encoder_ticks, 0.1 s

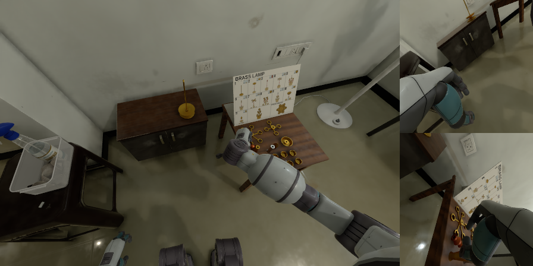R joints 41 37 -41 111 -27 -91 48, 601 -325 482, -1 -61 -79, 96 -22 16, 9, tips 24 37 133, 26 79 135, 8 54 93. L joints -22 14 9 116 21 -23 -4, 200 339 336, -1 0 -100, -100 0 1, 45, tips 21 -25 153, 30 -91 154, 6 -91 154. Torso joints 281. Base. Head -7 58. Camera 246 -8 1215, 52 -6 -85, -12 -99 0
2513,2463,1584,3308,1738,1014,2594,9,24,37,133,26,79,135,8,54,93,1796,2213,2153,3368,2287,1789,1999,45,21,-25,153,30,-91,154,6,-91,154,281,0,0,2048,1969,2709

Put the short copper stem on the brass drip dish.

2510,2457,1581,3288,1730,1028,2604,9,24,37,133,26,79,135,8,54,93,1796,2213,2153,3368,2287,1789,1999,46,21,-25,153,30,-91,154,6,-91,154,281,0,0,2048,1971,2709
